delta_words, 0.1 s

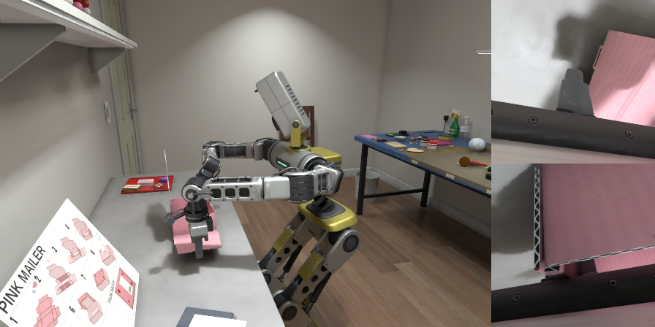R -256 568 1235, -51 83 -23, 25 -12 -96, 9. L -152 545 863, 0 100 3, -26 -3 97, 0. Base. Camera 1390, -1 29 96, 100 2 0

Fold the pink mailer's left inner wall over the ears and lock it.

R left 3 down 4 near 1 tipnear 1 tipleft 1 close 1 L left 5 down 14 away 14 tipaway 7 tipleft 2 open 1 B500500500
